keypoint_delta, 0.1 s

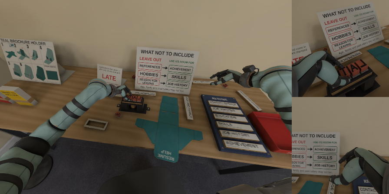R 346 305 389, -65 71 28, 40 1 92, 27, tips 13 12 104, 13 66 106, 5 37 62. L -83 441 386, 54 84 -6, -12 1 -99, 17, tips 14 -17 104, 13 -56 105, 5 -38 52. Base. Camera 1343, 2 75 66, 100 -3 0

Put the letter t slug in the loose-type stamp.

R500500500498500496501500504t500500500i500500500m500500500 L500501500500499495501500504t500501500i500499500
